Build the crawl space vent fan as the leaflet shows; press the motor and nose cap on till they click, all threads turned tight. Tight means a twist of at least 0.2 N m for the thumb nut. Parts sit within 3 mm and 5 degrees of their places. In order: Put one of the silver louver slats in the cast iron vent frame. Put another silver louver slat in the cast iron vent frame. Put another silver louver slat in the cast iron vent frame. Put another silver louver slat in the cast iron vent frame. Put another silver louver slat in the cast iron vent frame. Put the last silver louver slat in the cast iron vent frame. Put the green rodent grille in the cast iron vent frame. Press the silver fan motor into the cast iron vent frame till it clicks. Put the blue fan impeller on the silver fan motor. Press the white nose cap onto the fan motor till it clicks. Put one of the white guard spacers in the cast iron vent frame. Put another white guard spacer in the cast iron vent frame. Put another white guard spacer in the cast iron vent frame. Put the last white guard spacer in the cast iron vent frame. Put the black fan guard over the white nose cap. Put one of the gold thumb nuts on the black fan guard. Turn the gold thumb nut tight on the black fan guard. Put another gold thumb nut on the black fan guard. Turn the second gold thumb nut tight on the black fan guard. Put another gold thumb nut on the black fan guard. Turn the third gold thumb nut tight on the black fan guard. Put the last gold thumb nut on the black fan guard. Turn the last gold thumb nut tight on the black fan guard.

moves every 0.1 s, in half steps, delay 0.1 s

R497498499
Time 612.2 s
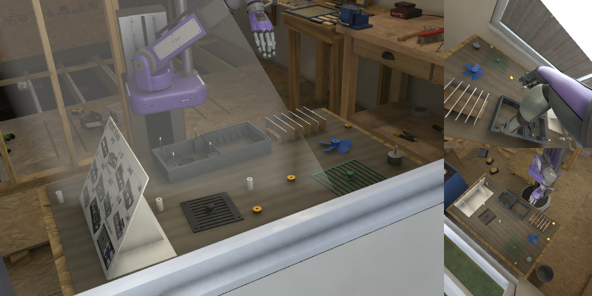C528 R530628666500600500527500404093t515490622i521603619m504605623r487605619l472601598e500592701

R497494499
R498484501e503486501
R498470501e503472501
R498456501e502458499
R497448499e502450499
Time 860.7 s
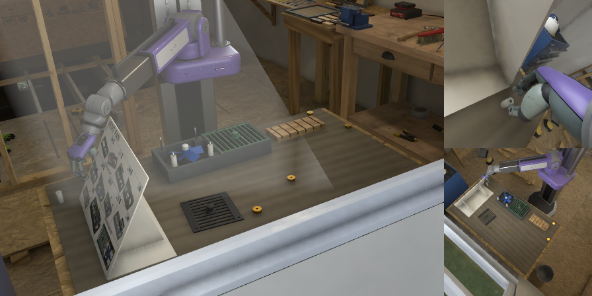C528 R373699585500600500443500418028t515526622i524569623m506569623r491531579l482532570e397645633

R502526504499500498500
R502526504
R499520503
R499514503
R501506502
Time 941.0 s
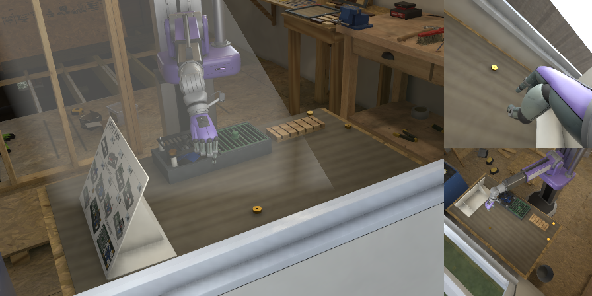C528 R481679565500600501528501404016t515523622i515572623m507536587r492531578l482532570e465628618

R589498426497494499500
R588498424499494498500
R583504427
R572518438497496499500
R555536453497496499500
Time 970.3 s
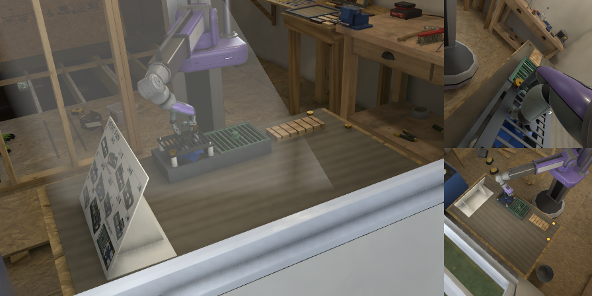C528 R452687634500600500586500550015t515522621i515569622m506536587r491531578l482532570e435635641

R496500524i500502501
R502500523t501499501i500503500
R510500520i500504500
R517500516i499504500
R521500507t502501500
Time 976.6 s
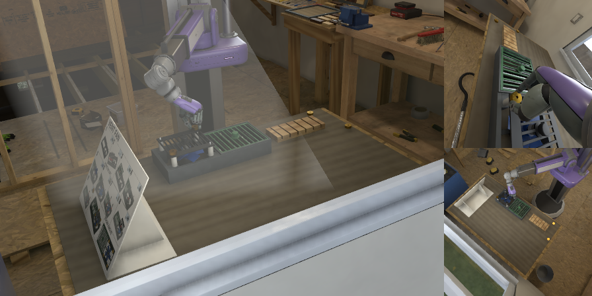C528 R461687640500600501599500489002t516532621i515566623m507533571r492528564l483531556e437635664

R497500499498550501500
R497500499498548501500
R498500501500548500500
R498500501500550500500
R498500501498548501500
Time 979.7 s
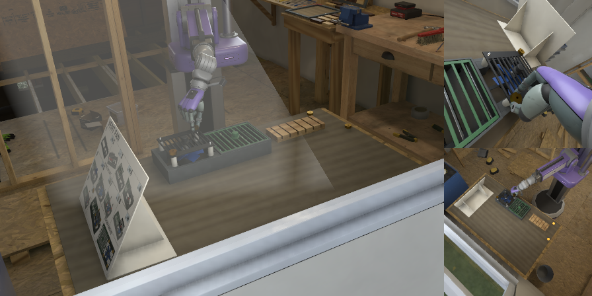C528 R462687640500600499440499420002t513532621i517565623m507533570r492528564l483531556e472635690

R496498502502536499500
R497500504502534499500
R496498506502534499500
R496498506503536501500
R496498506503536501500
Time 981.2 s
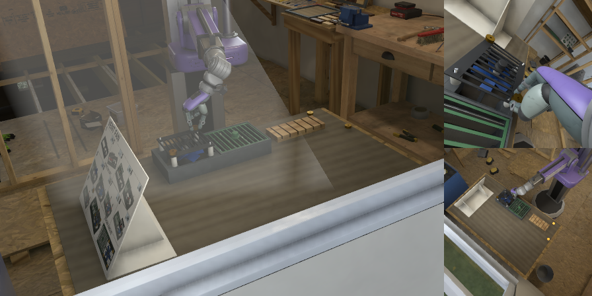C528 R462687639500600499404500471000t516533621i518564623m507533570r492528564l483531556e483635676

R499498503500500500500
hold
Rt508536479
hold
R498498501500500500500
hold
Rt509536478i507463481
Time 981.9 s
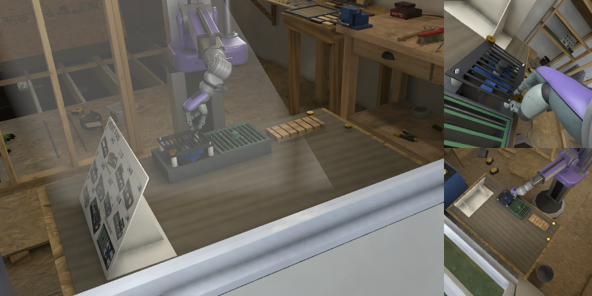C528 R462687638499600498404499471000t516533621i517561622m507533570r492528564l483531556e483635676

Rt498522487i507463478
Rt498521486
Ri507465479
Rt498518487i508465478
Rt496511491i505471484m500500502r500501501l500500502
Rt495491502i501492498m499501508r500501506l500500508
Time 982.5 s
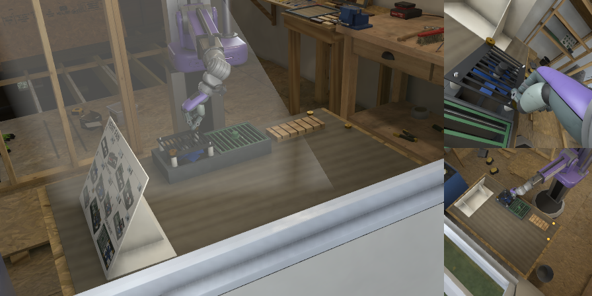C528 R461687637499600497404498471000t527555612i517554620m507533570r492528564l483531556e482635675

Rt492471507i497514502m499501513r499502511l500500510
Rt492468507i496520502m499503511l499500508
Rt492474505i497515501m500503509r499502506
Rt491480504i498511500m500501503r500501503l500501502
Rt496494502i499503500m500501503r500501503l500502505
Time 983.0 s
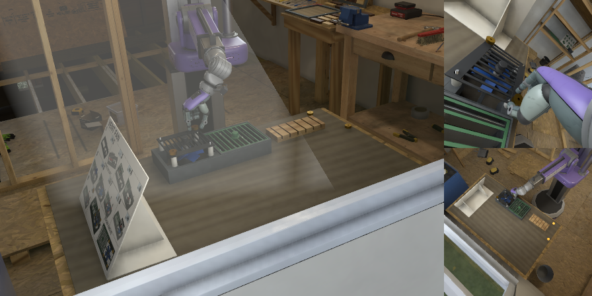C528 R462687638499600498404498471014t519524619i514572623m506536584r491531576l482531566e483635676

Rt498500501i499501500m500501502
Rm500501502
Rt500503500
hold
Rt500502501
hold
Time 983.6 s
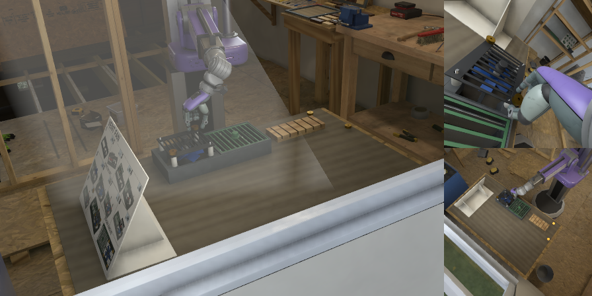C528 R462687638499600498404499471016t516523621i514573623m506536587r491532579l482533570e483635676

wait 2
Rt499498500i499502500
R498498505504488498500t499497500i499503500
R495496513505470497500
R496496515502448499500
R499498512500430500500i500501500
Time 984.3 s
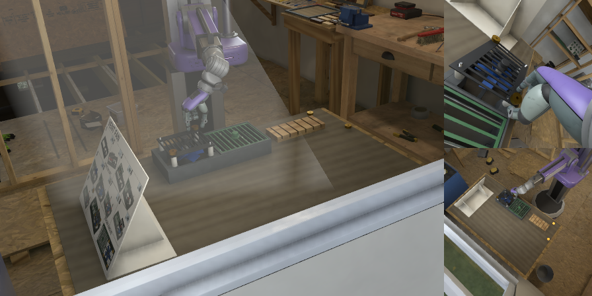C528 R462687640500600501410501456020t515521622i514576623m506537587r491532579l482533570e481634678

R498498505500422500500
R497498504499420498500i500498500
R496498502499420498500i500497500
R496498500497420499500t501509498i501488499m500499498r500499498l501500499
R495498498497432499500t500501500i500499500m500499500r500500499l500500501
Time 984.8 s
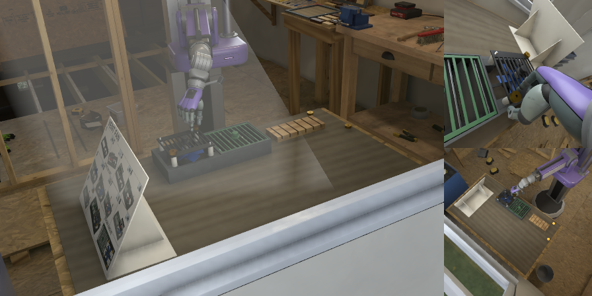C528 R461687641500600501462501407019t515521622i514574623m506537587r491532579l482533570e469634692

R495498498497450499500t500502500i500497500
R499498498499472498500i499504500m500500501
R498498501499488498500t500500501
R500498500499498498500i500502500
R498500501
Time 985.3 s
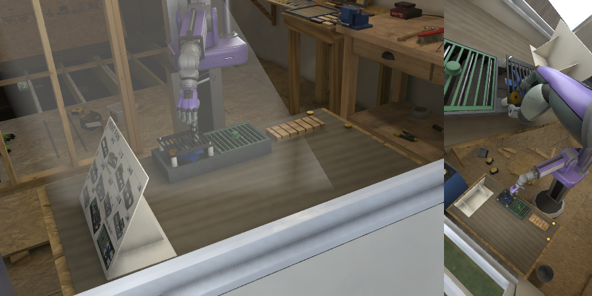C528 R461687640500600500494500400015t515524622i514573623m506536587r491532578l482532570e460634693

hold
hold
Rt500501500i500498500
R501498502t500504500i500495500
Rt500508500i500492499
Rt500510500i501490499
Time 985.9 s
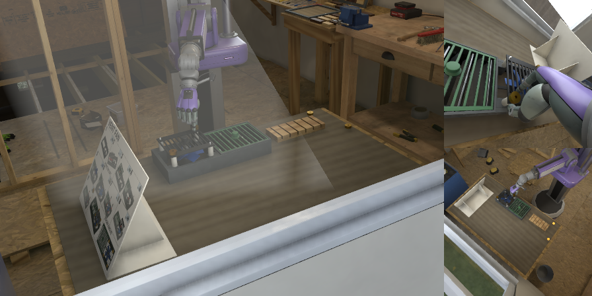C528 R461687640500600500493500400012t515526622i515570623m506536587r491532578l482532570e459634693

Rt500503499i500495500
Rt502515494i503481496m500499497r500499497l501500498
Rt504529485i506465488m500498496r500499496l501499496
R499500503t506538478i509456480m500498496r500499496l502499496
Rt506536479i509456480m500498496r500499496l502499496
Rt507537478i509455478m500498496r500499496l502500496
Rm500498496r500499496l501499496
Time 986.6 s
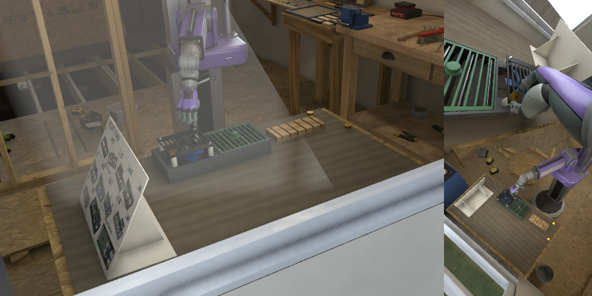C528 R461687640500600500493500400002t514533621i515566623m506534582r491530574l483531565e460634694

Rm500499496r500499496l501499496
R498498501502502499500m500499496r500499496l500499496
R498498501502514499500m500499496r500499496
R499498503500526500500m500499496r500499496l500500498
R499498503500532500500m500499496r500499496l501501498
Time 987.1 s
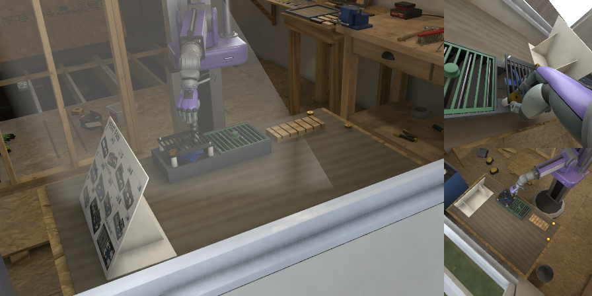C528 R461687640501600500487500401001t513532621i516566623m507532576r492529569l483530559e460634693

R499498503501534502500
R497498504501536502500t511537478m500500497r500500496
R497498504500536500500
R503498501500534500500
R506498499500534500500i509457479m500501498
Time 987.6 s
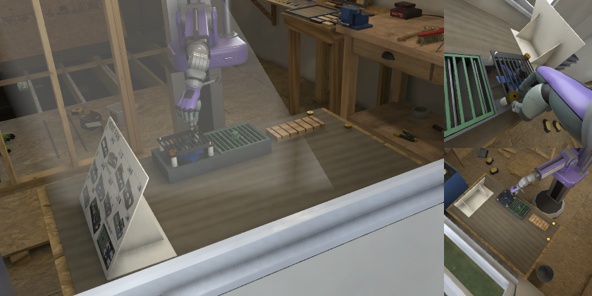C528 R460687641500600500457500410000t511534620i515565622m507532572r492528566l484531557e467634693

R504498500500534500500
R504498500500534500500t515535479r500501497
R504498500502534499500
R505498502502530499500
R507498501501520502500t518535479
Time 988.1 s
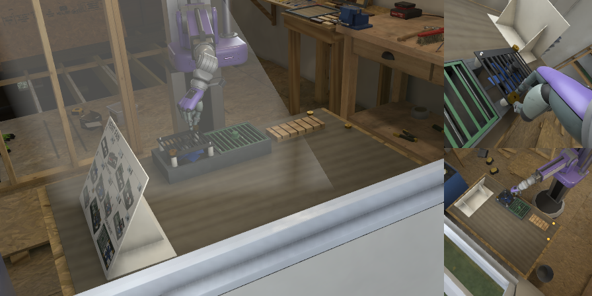C528 R460687640500600500431500427000t507535619i516564622m507532570r492529565l484531556e473634689

hold
Rt520535479
hold
R501498502500500500500
Rt522535478i509458479
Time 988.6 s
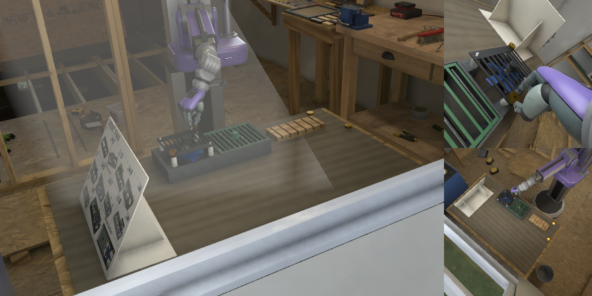C528 R460687641499600500428499431000t507536619i516564623m507532570r492529564l484531556e475635687

hold
Rt511532481i509461480
hold
hold
Rt508517489i507465481
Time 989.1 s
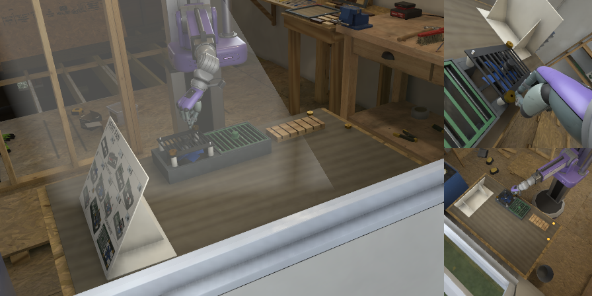C528 R458687641499600500427499432000t512553612i516557621m507533570r492529564l484531556e474635688

Rt508519489i509461477
Rt508517490i509463479r500500499l500500501
Rt505504498i505477490m500500503r499500503l500500504
Rt503482505i501500500m500502508r499501507l500499508
Rt502470507i500515502m500503515r499502512l499501509
Rt502470508i500517502l499501507
Rt503468508i499515501r500502506l500501504
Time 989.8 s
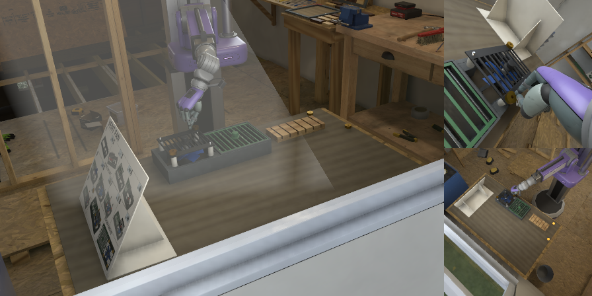C528 R459687641499600500427499432000t509548613i516562622m507534574r492530572l483530563e475634687

Rt507471508i499505500m499502506l500501506
Rt506489503i500499500
R500498500500496500500t503499501i500499500
R504498500501486497500t501505500m500500501
R507496501501476497500t499500499i499498500
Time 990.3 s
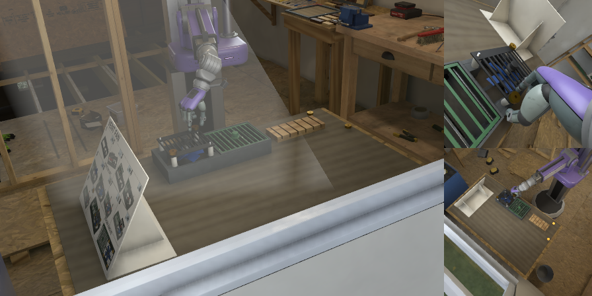C528 R461687641499600500428499430024t515516622i516574623m506537586r492532578l482532570e475634687

R503496501501468497500t499502500
R498498501499466498500t500503500
R498498501499468498500t500502501i500499500
R498498501499474498500t500503500
Rt500504500
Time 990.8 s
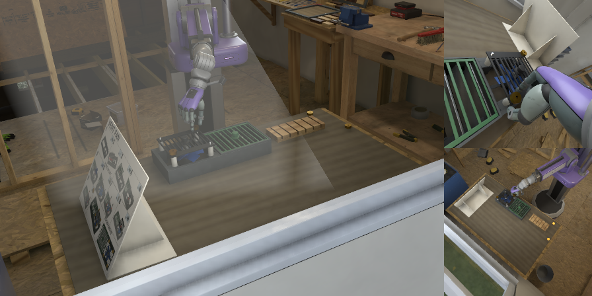C528 R462687641501600501450501414019t515520622i515572623m506536587r492532578l482532570e470634691

hold
R498500501500500500500
hold
hold
R498498501498500501500i500496500
R496500502t500503500i500494499
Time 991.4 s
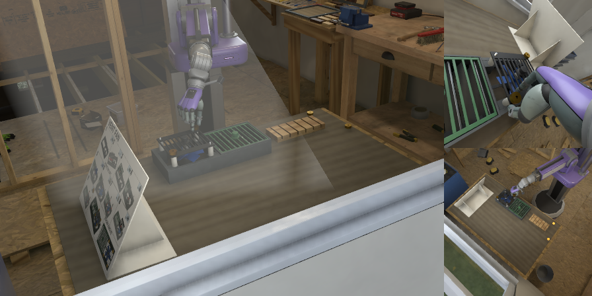C528 R462687640501600501455501411015t515524622i515571623m506536587r492532578l482532570e469634692

R496500502t500507500i501492499
Rt500510500i500498500
Ri500501500
R499498503t501507497i501490498m500499498r500499498l500500499
Rt502521490i504472492m500498496r500499496l501499497
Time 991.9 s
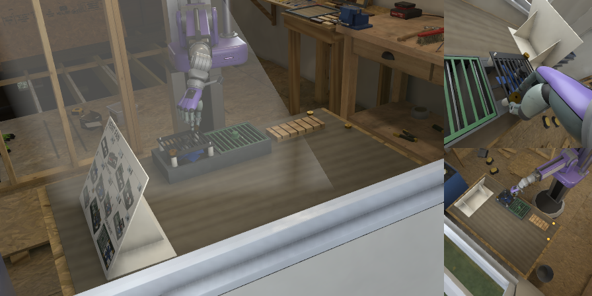C528 R461687640500600500455500411007t515531622i515569623m506536587r492532578l482532570e468634692

Rt505534480i508458482m500498496l501499496
Rt505536479i508458480m500498496r500499496l502499496
Rt505537479i509457480m500498496r500499496l502500496
Rm501498496r500499496l502500496
Rm501499496r500499496l501499496
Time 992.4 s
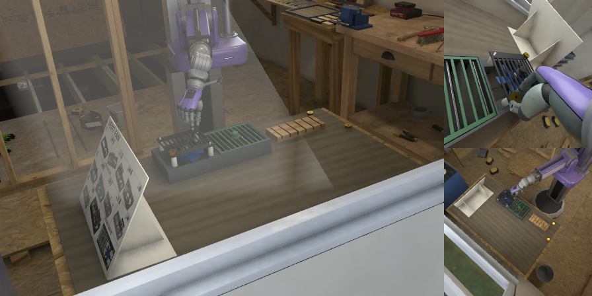C528 R461687640500600500455500411002t516533621i515566623m506534581r492530573l483531564e468634692

Rt504536479i509456479m500499496r500499496l500499496
Rm500499496r500499496l500499497
R500498500500500500500m500499496r500499496l500500497
R498498501500510500500m500499496r500499496
R498498501500522500500
R500498500500526500500m500500496r500500496l500501499
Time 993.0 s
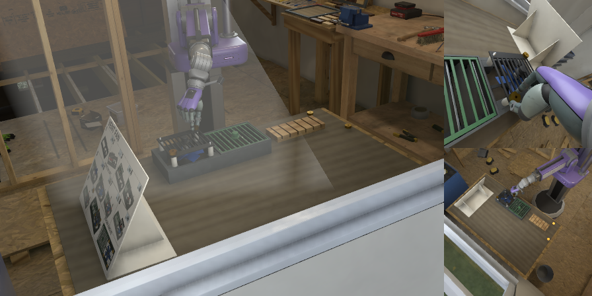C528 R461687641500600500452500412001t516533621i515566623m507532575r492529568l483530558e469634692

R500498500500528500500
R499498503500528500500
R499498503502526499500
R499498503503516501500
hold
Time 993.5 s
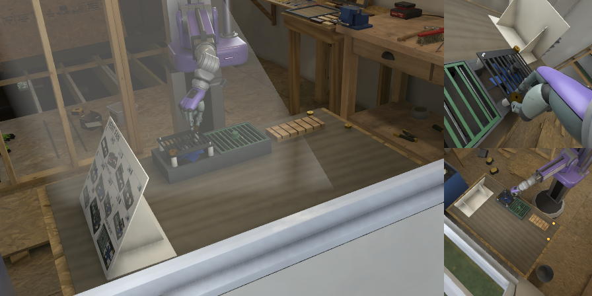C528 R462687640500600500432500427001t511533621i516566623m507532571r492529565l483531557e474634688

R497496504500502500500
Rt511535480m500500499r500500498l501500500
hold
hold
R497498504500510500500t512536479
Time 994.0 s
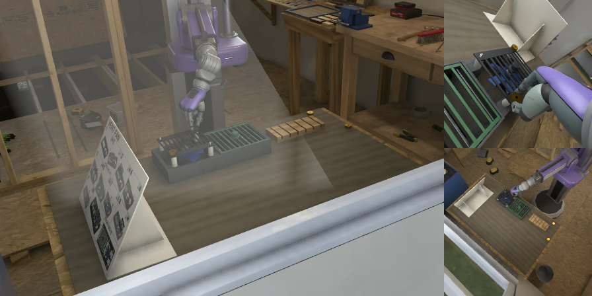C528 R462687640500600500430500429001t511533621i516566623m507532571r492529564l483531556e475634688

R497498504500520500500
R499498503502524499500
R499498503502526499500
R499498503500526500500
R500498504500524500500t515536479
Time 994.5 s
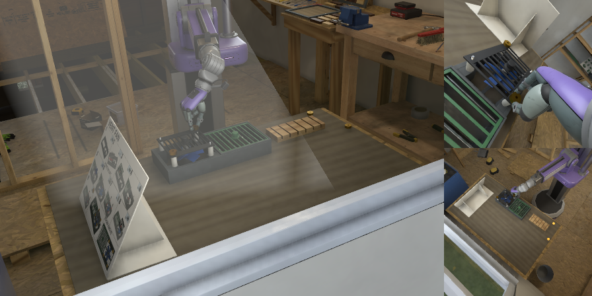C528 R462687640500600499418500443000t509534620i517566623m507532570r492528564l483531556e478634685

R498496505502516499500
hold
Rt517536479i507458480
hold
Rt517536478
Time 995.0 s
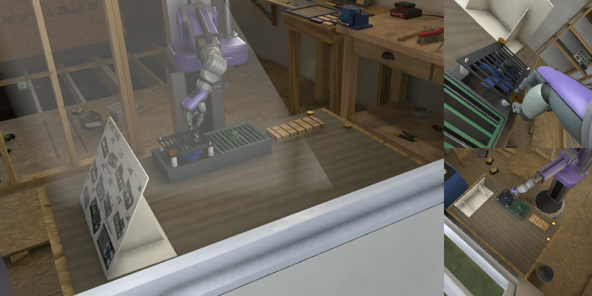C528 R461687640500600500413500450000t509533621i517565623m507532570r492528564l483531556e480634682

R500498504500510500500
R500498504500518500500
R501498502502522499500t517537478
R501498502502522499500
hold
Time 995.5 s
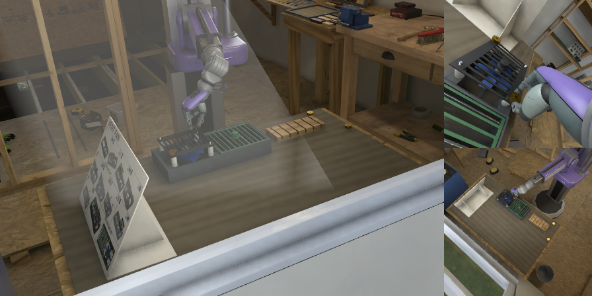C528 R461687640500600500408500461001t511533621i517566623m507532570r492528564l483531556e481634680

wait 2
Rt510520491i502477493r500500499
Rt499500500i500499500r500500501
Rt500499500i500501500r499500500
Rr500500499
R499498503500502500500t501499500i500499500r500500499
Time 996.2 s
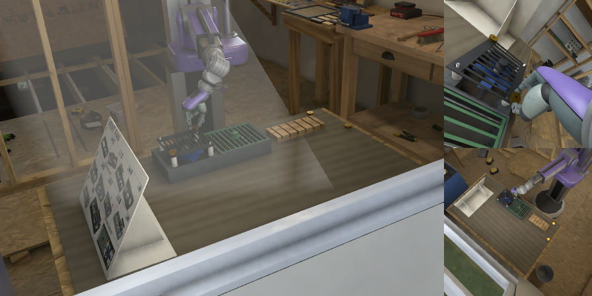C528 R462687640500600500407500464003t510532621i517568623m507532570r492528565l483531556e482634678

R499498503i500500499
Rt501495500i500504500m500500501r500500501l500500501
Rt503493500i499505499m500501508r499501506l499500505
Rt503494501i498506500m500502509l500499507
Rt503497501i498503500m500502509l499501507
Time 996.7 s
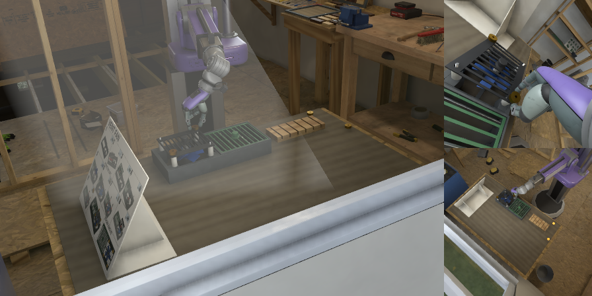C528 R462687640500600500406500465009t511527621i517572623m507532572r492529566l483531558e482634678

R498496501t502497501i499503501m499503509r499502505l500501504
R498494501i499500500m499501503r500502505l500501503
R501478502t501499500i500498500m499502506r500502506l500501507
R504454503i500496500m500501503r500501504l500500505
R521442507500494500500l500501505
